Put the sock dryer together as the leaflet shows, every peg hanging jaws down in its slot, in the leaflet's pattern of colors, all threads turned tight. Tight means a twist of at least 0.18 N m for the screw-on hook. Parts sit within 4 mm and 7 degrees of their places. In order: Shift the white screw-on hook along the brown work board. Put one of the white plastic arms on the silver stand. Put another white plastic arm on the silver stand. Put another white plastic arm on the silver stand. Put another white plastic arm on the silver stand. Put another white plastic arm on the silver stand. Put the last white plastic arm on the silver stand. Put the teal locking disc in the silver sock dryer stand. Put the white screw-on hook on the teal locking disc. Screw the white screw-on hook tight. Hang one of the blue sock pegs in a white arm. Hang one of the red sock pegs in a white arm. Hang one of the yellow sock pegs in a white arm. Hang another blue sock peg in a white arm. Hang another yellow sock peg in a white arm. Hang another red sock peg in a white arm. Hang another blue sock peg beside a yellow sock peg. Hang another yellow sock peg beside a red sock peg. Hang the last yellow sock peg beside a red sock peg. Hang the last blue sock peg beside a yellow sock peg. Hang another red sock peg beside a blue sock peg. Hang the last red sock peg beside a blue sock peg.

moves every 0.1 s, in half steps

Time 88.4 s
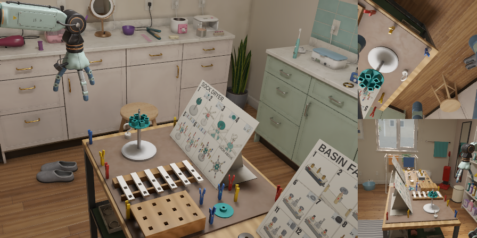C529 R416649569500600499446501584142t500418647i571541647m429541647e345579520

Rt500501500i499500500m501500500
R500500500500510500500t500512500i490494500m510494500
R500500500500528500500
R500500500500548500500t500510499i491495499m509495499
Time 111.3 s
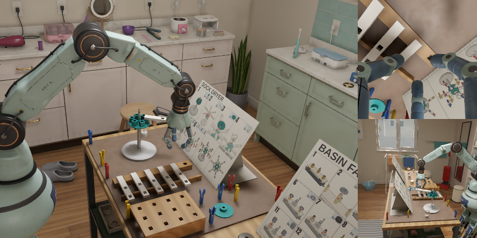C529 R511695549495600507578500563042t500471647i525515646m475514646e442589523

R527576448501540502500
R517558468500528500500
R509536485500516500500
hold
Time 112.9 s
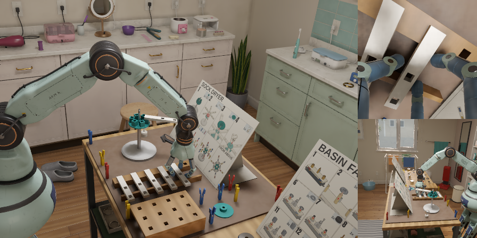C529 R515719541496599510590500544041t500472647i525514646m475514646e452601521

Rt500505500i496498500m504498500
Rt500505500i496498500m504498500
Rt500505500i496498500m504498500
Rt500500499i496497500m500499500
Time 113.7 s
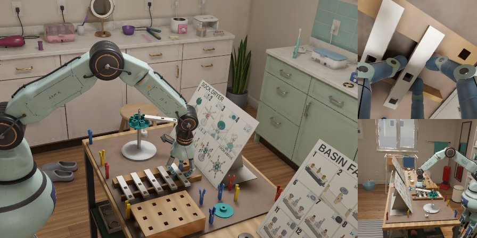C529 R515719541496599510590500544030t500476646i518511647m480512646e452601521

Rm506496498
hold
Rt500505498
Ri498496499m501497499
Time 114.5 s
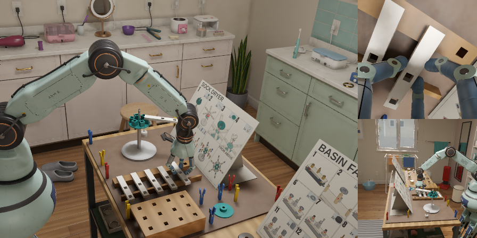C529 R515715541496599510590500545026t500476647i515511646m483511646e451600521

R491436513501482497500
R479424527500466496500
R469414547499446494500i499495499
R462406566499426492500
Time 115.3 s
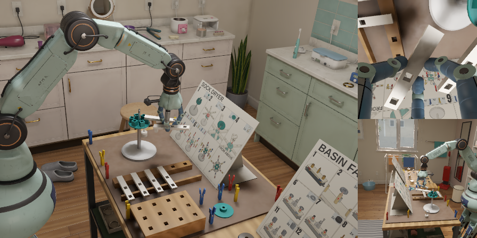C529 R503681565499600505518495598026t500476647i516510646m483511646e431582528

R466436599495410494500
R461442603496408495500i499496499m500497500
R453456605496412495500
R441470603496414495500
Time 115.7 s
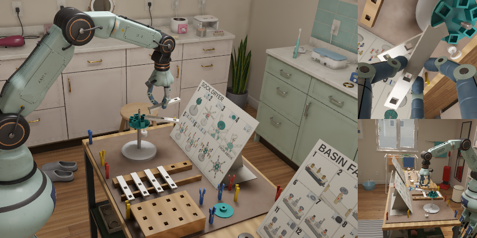C529 R492668590502600501444500583026t500476647i516510646m483511646e425581537

R436498586495428498500
R441522564496444500500
R464538536497464499500
R485540511500482500500
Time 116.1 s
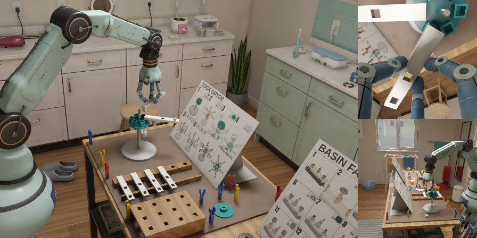C529 R482673601503600498418503557026t500476647i516510646m483511646e421582544

R496526502t500506498i499497499m500496499
hold
hold
R500500500
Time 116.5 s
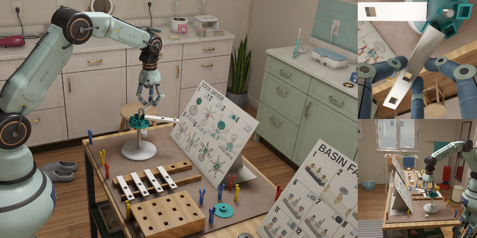C529 R482675601503600499417503556026t500476647i516510646m482510646e422583545

hold
R502504499496500502500
R503506501494500505500
R501508502
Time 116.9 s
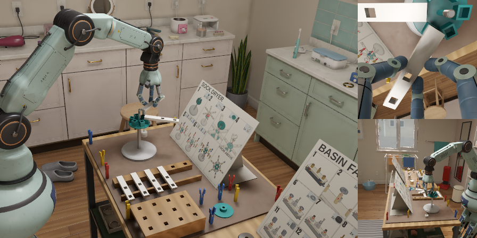C529 R482676602500600496417502556026t500476647i516510646m482510646e423584546

R501508502
R500510500
R500514500
R500520500
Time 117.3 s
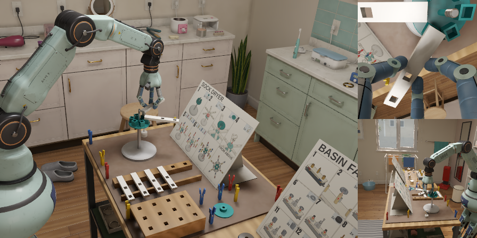C529 R482679602500600496417502556026t500476647i516510646m482510646e423585547

R499522498
R499520498
R500514500
R500508500
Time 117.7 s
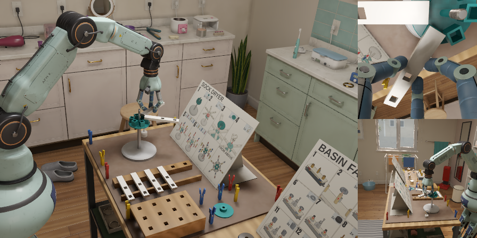C529 R482683601500600496417502556026t500476647i515510646m482510646e424586548

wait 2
Rt500504498m500497499
Rt500501500i500499500m500499500
Rt500499500i501501500m499501500
Rt500497500i503502500m497502500
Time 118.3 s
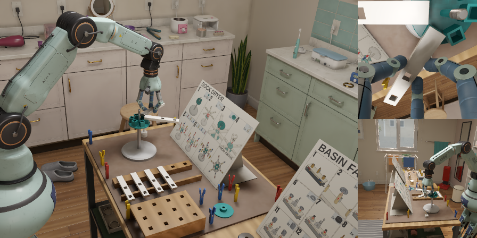C529 R482683601500600496417502556027t500475647i515511646m482511646e424586548

Rt500496500i505502500m496502500
Rm496502500
Rt500499500i505502500
Ri504502501m498501501
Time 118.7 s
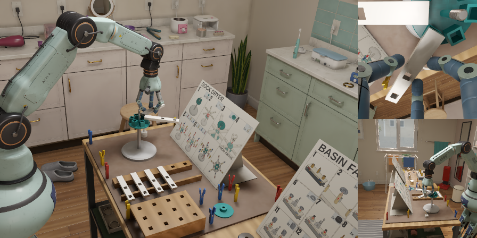C529 R482683601500600496417502556036t500471647i520513646m478513646e424586548

R500498500t500499500i505502501m497501501
R500478500t500499500
R501456497500504500500m498501500
R504440485502520499500
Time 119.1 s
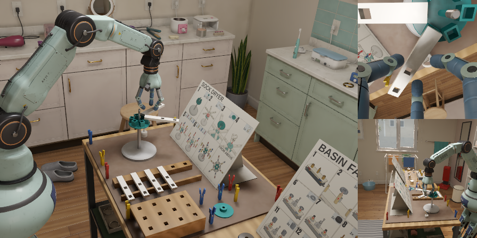C529 R482679601500600496417502556041t500471647i524514647m475514647e423585547

R510440465502538499500
R518460433503554501500
R527488404503566501500
R532518396503576503500
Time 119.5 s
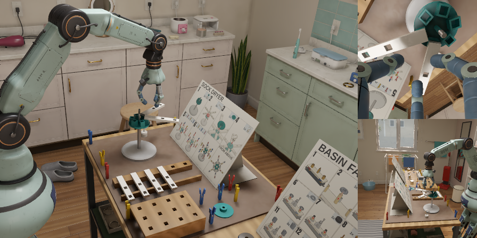C529 R486669588500600499445501584042t500471647i525515647m475514647e421578537

R533540393503584503500
R532554400503586503500
R531560407503586503500
R530564410502586505500
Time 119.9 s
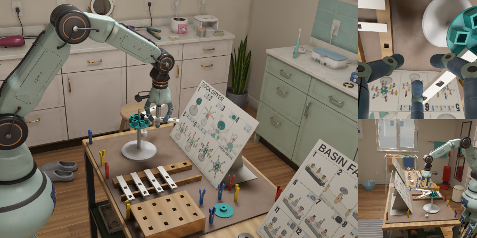C529 R493680565498600503508497600042t500471647i525515647m475514647e425577528

R531566407502588505500
R533564402501586506500
R534562401501582506500
R529566414501574506500
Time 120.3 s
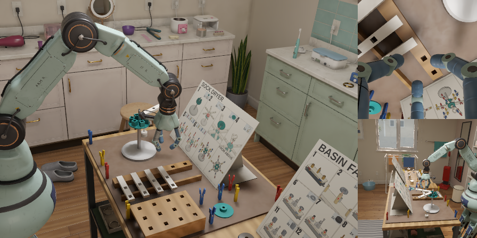C529 R500695544496600507567498574042t500471647i525515647m475514647e434581521

R522570433501562506500
R514560463500542504500
R507548486501528502500
R503526497500514500500
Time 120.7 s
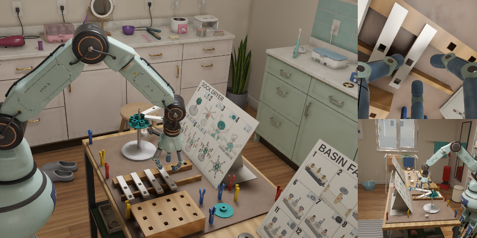C529 R503708535495599509589500545042t500471647i525515647m475514647e442588517

hold
hold
hold
R498520501
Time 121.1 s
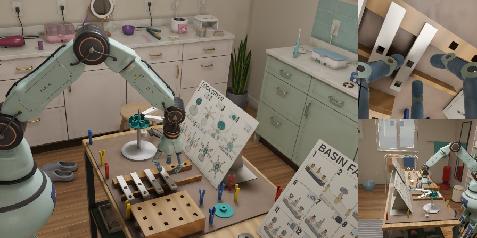C529 R503709535495599509590500544042t500471647i525515647m475514647e442588517

R498540501499498498500
R498546501
R500540500
R500524500502500499500
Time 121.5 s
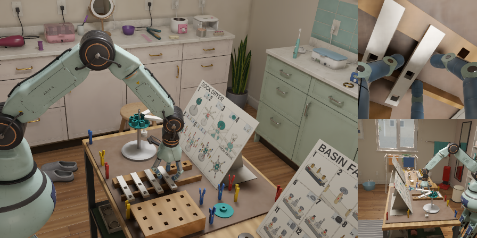C529 R503718535496600509589500545042t500471647i525515647m475514647e446592518

hold
hold
Rt500506500i496497500m505497500
hold
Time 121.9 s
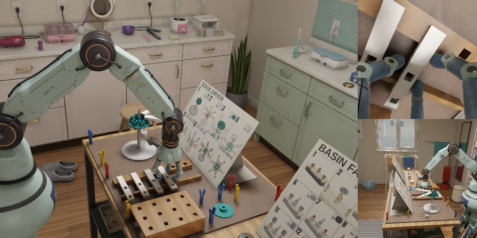C529 R503719535496599510589499545038t500474647i523513647m477513647e446593518

Rt500506500i496497500m505497500
Rt500506500i495497500m505497500
Rt500501500m505497500
Rt500500499i495497499m500500499
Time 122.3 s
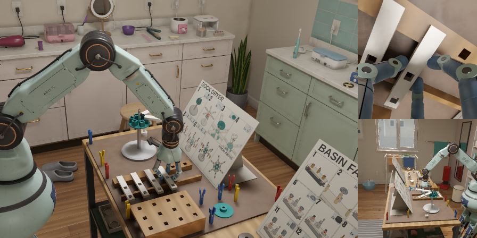C529 R503719535496599510589499545030t500476648i520512647m481512648e446593518

Ri494496499
Rm499500499
Ri495496500
Ri495496499
Ri494496499
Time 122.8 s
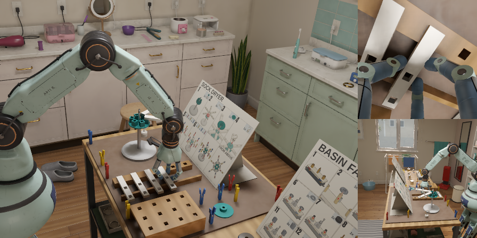C529 R503719535496599510589499545028t500475647i515510648m480512646e446593518

Ri494495499
Ri494495499
Ri494494498
Ri493494498
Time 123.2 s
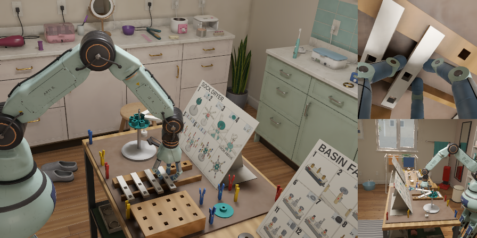C529 R503719535496599510589499545027t500474647i512509648m480512646e446593518

Ri493494498
Rt500502499i493494498
Ri493493498
Rt500505498i493493495m504498498
